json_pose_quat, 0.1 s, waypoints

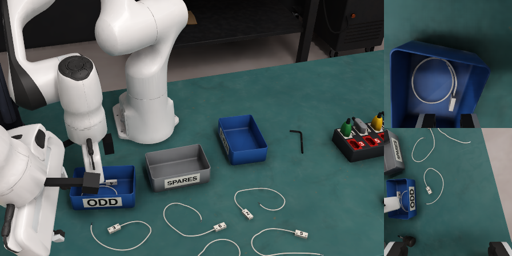R 494 38 255, -13 42 -90, 87 -39 -31, 80. L 234 150 81, -1 1 -100, -98 18 1, 24. Camera 1051 2 847, -70 35 -63, 44 90 1
{"right": {"position": [0.494, 0.038, 0.255], "rotation": [0.219, -0.832, -0.506, -0.056], "gripper": 0.080}, "left": {"position": [0.234, 0.150, 0.081], "rotation": [0.000, 0.642, -0.767, -0.006], "gripper": 0.024}}

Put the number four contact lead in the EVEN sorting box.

{"left": {"position": [0.236, 0.150, 0.064], "rotation": [0.002, 0.640, -0.768, -0.004], "gripper": 0.008}}
